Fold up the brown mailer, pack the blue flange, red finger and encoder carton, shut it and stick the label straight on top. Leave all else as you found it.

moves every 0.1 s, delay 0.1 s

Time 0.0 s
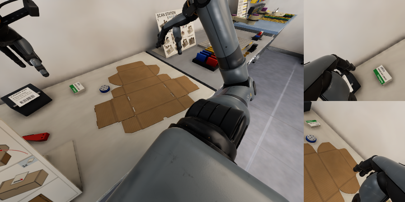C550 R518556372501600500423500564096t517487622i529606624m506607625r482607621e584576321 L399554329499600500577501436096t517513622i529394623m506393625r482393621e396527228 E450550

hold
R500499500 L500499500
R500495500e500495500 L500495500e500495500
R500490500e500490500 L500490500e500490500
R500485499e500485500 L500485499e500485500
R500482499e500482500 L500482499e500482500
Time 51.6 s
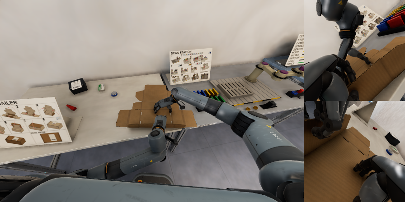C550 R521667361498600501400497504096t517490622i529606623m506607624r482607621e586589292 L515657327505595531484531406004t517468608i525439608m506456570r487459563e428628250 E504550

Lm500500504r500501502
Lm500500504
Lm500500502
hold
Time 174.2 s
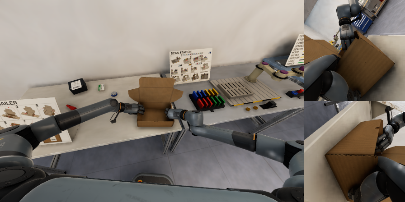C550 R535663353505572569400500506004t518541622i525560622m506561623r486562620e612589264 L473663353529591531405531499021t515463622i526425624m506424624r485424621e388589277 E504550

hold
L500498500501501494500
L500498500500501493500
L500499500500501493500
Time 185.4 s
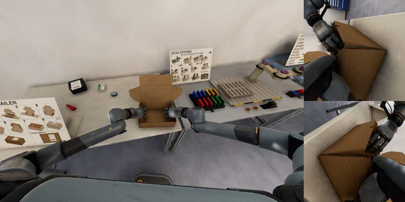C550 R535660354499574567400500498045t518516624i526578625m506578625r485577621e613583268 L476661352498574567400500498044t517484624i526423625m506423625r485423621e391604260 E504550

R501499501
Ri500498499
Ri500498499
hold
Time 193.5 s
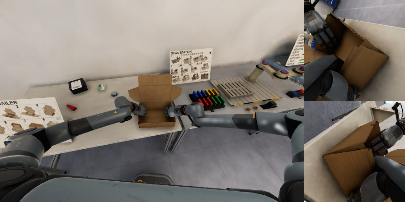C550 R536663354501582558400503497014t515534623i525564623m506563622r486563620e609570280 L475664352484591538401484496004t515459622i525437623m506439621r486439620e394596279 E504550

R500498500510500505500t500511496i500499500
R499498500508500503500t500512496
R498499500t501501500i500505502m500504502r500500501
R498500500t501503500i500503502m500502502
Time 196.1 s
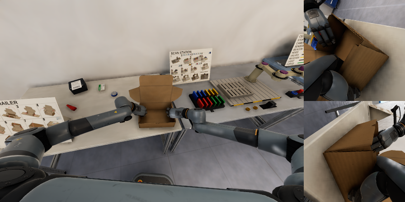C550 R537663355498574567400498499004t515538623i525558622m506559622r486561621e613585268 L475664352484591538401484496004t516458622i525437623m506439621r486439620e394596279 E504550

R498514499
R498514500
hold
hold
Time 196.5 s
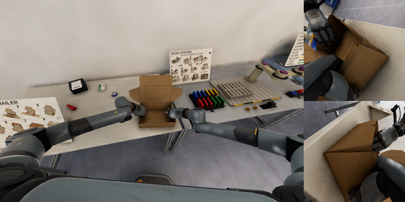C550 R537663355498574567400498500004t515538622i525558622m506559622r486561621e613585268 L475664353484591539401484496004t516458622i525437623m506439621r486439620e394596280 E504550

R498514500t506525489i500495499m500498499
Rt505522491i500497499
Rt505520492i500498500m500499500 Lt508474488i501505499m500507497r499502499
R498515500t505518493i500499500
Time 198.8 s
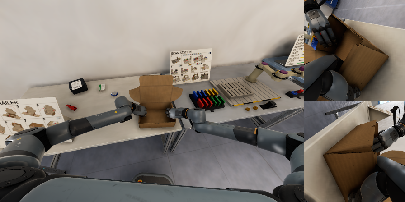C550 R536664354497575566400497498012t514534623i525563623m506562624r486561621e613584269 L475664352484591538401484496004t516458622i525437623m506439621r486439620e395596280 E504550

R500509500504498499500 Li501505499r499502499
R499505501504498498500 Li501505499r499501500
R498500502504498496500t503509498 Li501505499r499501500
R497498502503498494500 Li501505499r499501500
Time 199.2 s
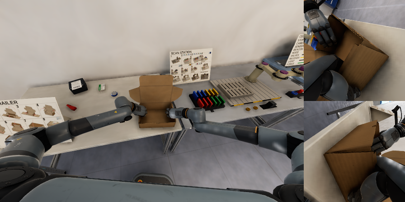C550 R537663354499575566400500498011t515535623i525563623m506563624r486561621e613582270 L475664352484591538401484497004t516458622i525437623m506439620r486439619e394596279 E504550

R497498501502499492500m500499500r500499500 Li501505499r499502499
R497499501502499492500 Li501504499r499502499
R497500500501499494500t500507498 Lt506475488i501505499r499501500
R498500500500500497500m500499500 Li501505499r499501500
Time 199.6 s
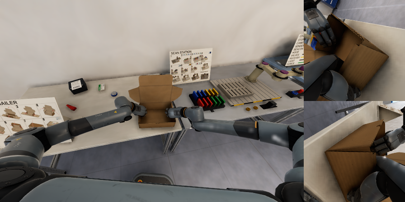C550 R537662354506574567401511497010t517537623i525563623m506562624r486560621e612577274 L475664352484591538401484496004t517458622i525437623m506439620r486439619e394596279 E504550

Rt499508497i500498500 Li501505499r499501500
Rr500499500 Li501505498r499501499
Li501505498r499501499
Rt500507498 Li501504499r499501500
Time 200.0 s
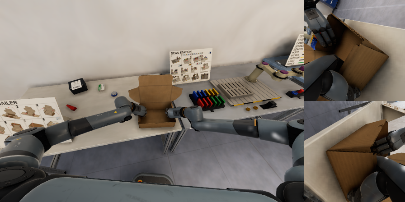C550 R537662354508574567401514497008t516537623i525563623m506561624r486560621e611576275 L475664352484591538401484496004t516458622i525437623m506439620r486439619e394596279 E504550

Rt500509497i500498500m500499500 Li501504499r499500500
Rt501517494i500494499m500497499 Li501505499r499501500
R498501501t502521492i499492498m500496498 Li501505499r499501500
R497502501t502521491i500492497m500495498 Li501505499r499501500
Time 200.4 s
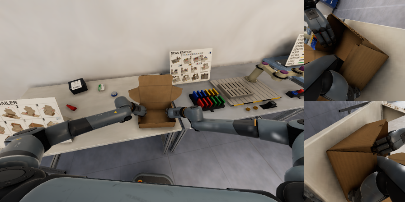C550 R537662354509574567401514497006t516539623i525561623m506560624r486559621e611576275 L475664352484591538401484496004t516458622i525437623m506439620r486439619e394596279 E504550

Rr500499500 Li501505499r499501500
R497501500 Li501505499r499501500
R497502500500499500500t501520492 Li501505498r499501499
Li501505498r499502499
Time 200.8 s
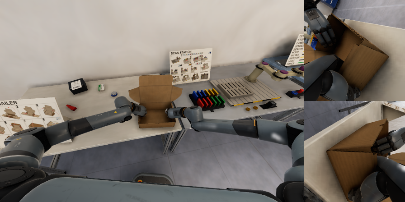C550 R537663354509574567401514497005t516539623i525560623m506559623r486559621e611576275 L475664352484591538401484496004t516458622i525437623m506439620r486439619e394596279 E504550

Li501505499r499501500
Li501504499r499501500
Li501505499r499501500
Li501505499r499501499
Li501505499r499501499
Lt506476488i501505498r499501500
R497502500 Li501505498r499500500
R497503500 Li501505499r499501500
R497505500 Li501504499r499501500
R498507500 Li501505499r499501500
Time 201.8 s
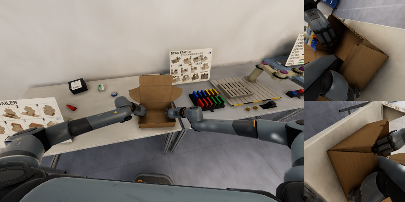C550 R537663354509573567401514497005t515539623i525560623m506559623r486558621e611577275 L475664352484591538401484496004t516458622i525437623m506439620r486439619e394596279 E504550

R498509500 Li501505499r499501500
R499511499 Li501505499r499501500
R499512499t505522491 Lt506476489i501505499r499501500
R499513500 Li501505499r499502499
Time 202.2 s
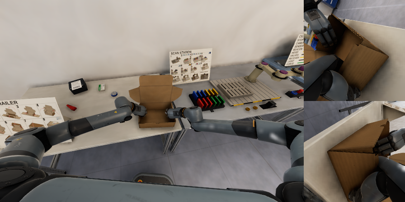C550 R537664355509574567401514497005t514538623i525560623m506559623r486558621e611577276 L475665352484591538401484496004t516458622i525437623m506439620r486439619e394596279 E504550

Li501505499r499502499
Li501505498r499501499
Li501505498r499501500
Li501505498r499501500
Rt504517494i500495499m500498499 L502507500498500500500i501505499r499501500
Rt501506499i500498500m500499500 L502507500497500499500i501505499r499501500
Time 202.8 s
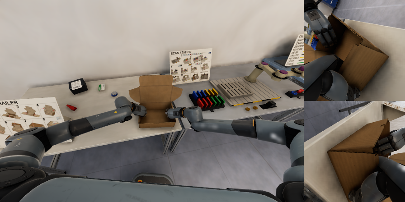C550 R537664355509574567401514497005t514538623i525560623m506559623r486558621e611577276 L475665352484591538401484496004t516458622i525437623m506439620r486439619e394596280 E504550

R500512500t500499500i500501500m500501500r500501500 L501507500495499498500i501505499r499501500
R500510500i500502500m500502500r500502500 L501506500492499497500i501505499r499501500
R501508501t501500499i500503500m500503500r500503500 L501506501490499497500i501505499r499501499
R501506501t501500499i500503500m500503500r500503500 L500506501489499497500i501505499r499502499
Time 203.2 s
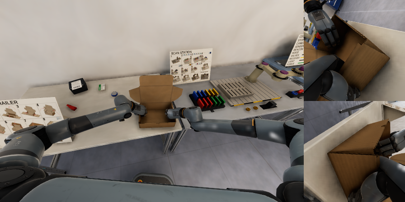C550 R537665354509575566401514497011t513534624i525561623m506560623r486560621e611576276 L476664352487594532401488497004t516458622i525437623m506439620r486439619e395595280 E504550

R501505501501499501500t502495499i501507500m500506500r499507500 L500505501489499496500i501505498r499501500
R501504502498500502500t503486499i501515501m500512501r499509500 L500505500491499497500i501505498r499501500
R501502502496500503500t503478499i502523501m500516501r499515500 L500505500493499498500i501505498r499501500
R500499503493500505500t502479500i503528499m500517501r498518500 Li501505499r499501499
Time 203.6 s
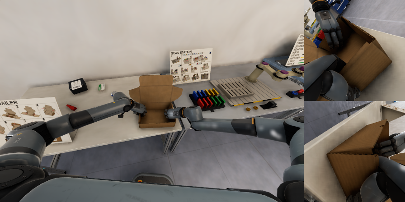C550 R536665354507577563401512496031t516525623i526574624m506570624r485569621e610575277 L475664352492598520400492497004t516458622i525437623m506439620r486438619e395593283 E504550

R499496502489500506500t501488501i502524499r499512500 Lt506476489i501506499m500509498r499502499
R499495502488501506500t500496501i501510500r499507500 Li501506498m500509497r499501500
R499494503487501506500i499494501m500503500 Li501506498r499501500
R498494502486500507500t500501500i499488501 Li501507498r499501500
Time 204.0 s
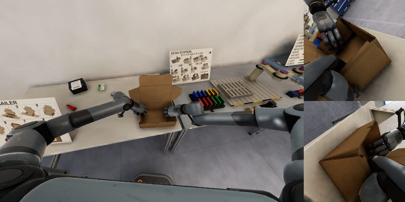C550 R535663353500586550400502496066t517509624i528598624m506584624r484584621e608567283 L475664352492598518400493497003t517458622i525437623m506438620r486438619e396593283 E504550

R499493502486500507500i499489501 Li501507498r499501500
R499492502487500507500i499493500 Li501507498r499501500
R499491502487499508500i499494500m500499500 Li501507498r499502500
R499491501488498509500e486487512 Li501507498r499502499
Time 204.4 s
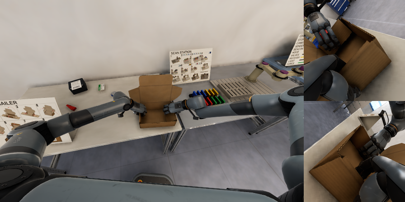C550 R534660353489594532401490496060t517509623i527585625m506585624r484584621e602557290 L475664352492598518400493497003t517458622i525437623m506438620r486438619e396593283 E504550

R499490502489498510500e489494509 Li501507498r499502499
R500488502491498513500e495502505 Li501507498r499502499
R502485502492498517500i500501500 Li501507498r499501500
R505479502493498522500 Lt505477489i501507498r499501500
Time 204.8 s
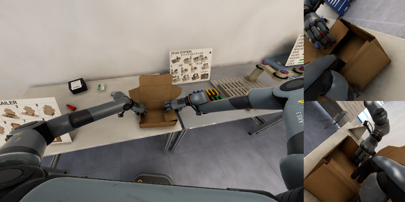C550 R533654353471594517404471496058t517510623i527583625m506585624r484584621e598555294 L475664352492598518400493497003t517458622i525437623m506438620r486438619e396593283 E504550

R509476502494498525500 Li501507498r499501500
R516475502496499522500 Li501507498r499501500
R522477502498500516500 Li501507498r499501500
R528481502499500509500 Li501507498r499502499
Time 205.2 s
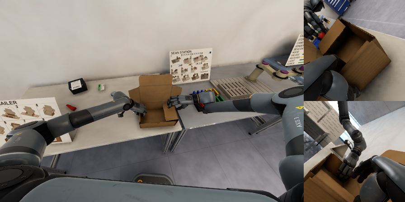C550 R537643354442581510419442497059t517509623i527584625m506585624r484584621e600560291 L475664352492598518400493497003t517458622i525437623m506439620r486438619e395593283 E504550

R532487502 Li501507498r499502499
R533490502500501497500 Li501507498m500510497r499502500
R528491500499502492500e513487488 Li501507498r499501500
R511487495497507489500 Li501507498r499501500
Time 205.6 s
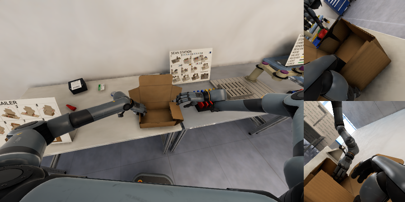C550 R551636354441580511420440498059t517509623i527584625m506585624r484584621e604558288 L475664352492598518400493497003t517458622i525437623m506439620r486438619e395593283 E504550

R491483489494514488500 Li501507498r499502499
R475479484493519487500 Li501507498r499502499
R467478481492520487500 Lt505477490i501507498r499501499
R471482484494516490500 Li501507498r499501500
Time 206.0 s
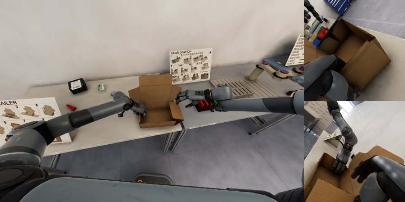C550 R546629349459590514412457522058t517509623i527584625m506584624r484584621e612545278 L475664352492598518400493497003t517458622i525437623m506439621r486439619e395593283 E504550

R481489490496511494500 Li501507498r499501500
R491495496498506497500 Li501508497r499501500
Li501508497r499502499
Li501508497r499502499
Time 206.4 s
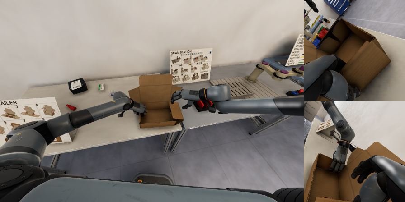C550 R539625344469594514413466537058t517509623i527584625m506585624r484584621e615538272 L475664352492598518400493497003t517458623i525437623m506438621r486438619e396593283 E504550

Li501508498m500511496r499501500
Li501508498r499501500
Li501508498r499501500
R500501502 Li501508497r499502499
Li501508497r499502500
Li501508497r499502500
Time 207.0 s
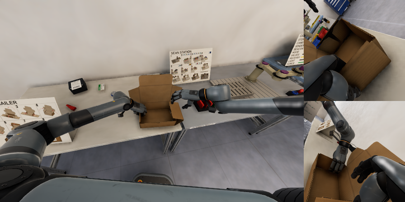C550 R539625345469594514413466537058t517509623i527584625m506584624r484584621e615538272 L475664352492598518400493497003t516458623i525437623m506439621r486438619e395593283 E504550

Li501508498r499501500
Li501508498r499502499
Li501508497r499502499
Rt505502501i500504500 Li501508497r499502499
Rt529517500i502516498m500511502r500504500 Li501508497r499501500
Rt550540488i504540488m500535499r498517500 Li501508498r499501500
Rt548561469i505545481m500549491r496542490 Li501508498r499501500
Rt519570456i504537477m500547482r495548481 Li501508498r499502499
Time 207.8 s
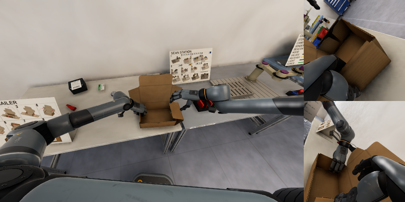C550 R539625345469594514413466537060t548525623i529604622m506600627r483591622e615538272 L475664352492598518400493497003t516458623i525437623m506439621r486438619e395593283 E504550

Rt491555463i502519484m500528484r496537478 Li501508497r499502499
Ri501508491m500512490 Li501508497r499502499
Rt492508495i500499501m500502498 Li501508497r499501500
Rt497494506i497478519m500481512r501494506 Li501508498r499501500
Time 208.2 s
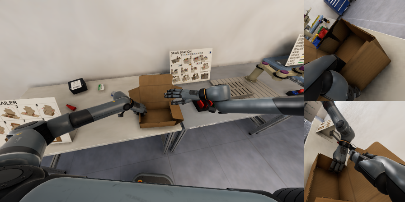C550 R539625345469594514413466537029t565598577i533640599m506646609r478641600e615538272 L475664352492598518400493497003t516458623i525437623m506439621r486439619e395593283 E504550

Rt493480512i494445529m500434515r504455521 Li501508498r499501500
Rt482467511i492424522m500406483r508413504 Li501508498r499502500
Rt470458502i493431505m500425457r507413464 Lt504477489i501508497r499502500
Rt472465495m500466458r504449448 Li501508497r499502499
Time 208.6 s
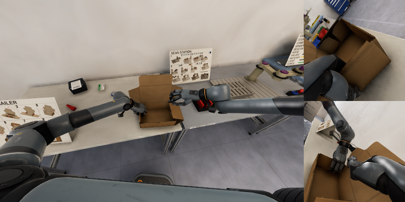C550 R539625345469594514413466537000t554581587i527586628m506577621r483592620e615538272 L475664352492598518400493497003t516458623i525437623m506439621r486438619e395593283 E504550

Rt480478493m500493480 Li501508497r499502499
Rt489490497i500501500m500498493 Li501508498r499502499
Rt492495497m500500495r500499497 Li501508498r499501500
R495502500500502500500t492496496i501512505 Li501508498r499501500
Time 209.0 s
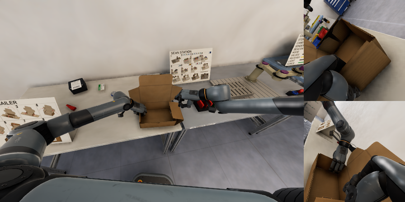C550 R539625345469594514413466537000t535548586i523537619m506544578r487541568e615538272 L475664352492598518400493497003t516458623i525437623m506439621r486439619e395593283 E504550

R488504496500506501500t493496496i501513505r500500499 Li501508497r499501500
R484505494501509501500 Li501508497r499502499
R483504493501509501500t494495496i501514506 Li501508497r499502499
R483504493501509501500t494495495i501515506 Li501508498r499502499
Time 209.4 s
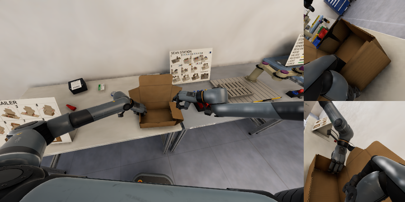C550 R535626343469594516417465543000t535547586i523536619m506544575r487540567e617543270 L475664352492598518400493497003t516458623i525437623m506439621r486439619e395593283 E504550

R483505493501509501500t495494496i501515506 Li501508498r499501500
R484505493500508501500t495494495 Li501508498r499501500
R483505492501509501500t495493496i501516506 Li501509497r499501500
R476507490502513502500t496493496i501517507 Li501509497r499502500
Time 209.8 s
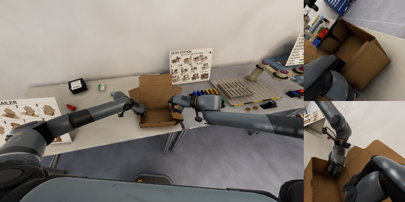C550 R528628340471593520423464553000t535546585i523535618m506544575r487540567e621558264 L475664352492598518400493497003t516458623i525437623m506439621r486438619e395593283 E504550

R471508488502517502500t496493496i502518507e490570480 Li501508497r499502500
R465508488502520502500e480569486 Li501508497r499502499
R459510490502521502500t494494495e467573490 Li501508497r499502499
R455510493502521502500t494495496e455571495 Li501508497r499502499
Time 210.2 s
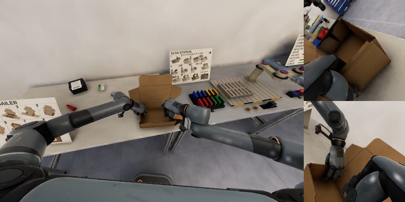C550 R516632335475593528438462568000t536544585i522535618m506544575r487540567e617586257 L475665352492598518400493497003t516458623i525437623m506439621r486439619e395593283 E504550

R454509497502520502500e447562502 Li501508498r499501500
R453509500502518501500t495496496e442550508 Li501508498r499501500
R453509503501517500500t496495496 Li501508498r499501500
R456508504501516500500 Li501509497r499502499
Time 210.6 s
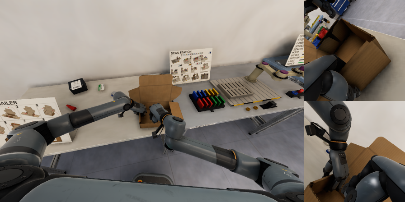C550 R497636334482591537462459583000t536544585i522535618m506544575r487540567e595613257 L475664352492598518400493497003t516458623i525437623m506439621r486438619e395593283 E504550

R462509503501513500500t494495495 Li501509497r499502499
R473511502501509500500 Li501509497r499502499
R486513501501505500500t494496496 Li501508497r499501500
R495513501t494495495 Li501508497r499501500
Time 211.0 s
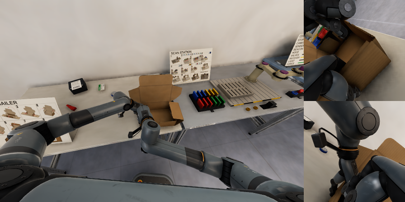C550 R482641335491591541479458588000t536543584i522535618m506544575r487540567e574622259 L476664352492598518400493497003t516458623i525437623m506439621r486439619e396593283 E504550

R498510501e500499501 Li501508497r499501500
R499506501e502499502 Li501508498r499502500
Rt494496496 Li501508498r499502499
Rt494495495 Li501508497r499502499
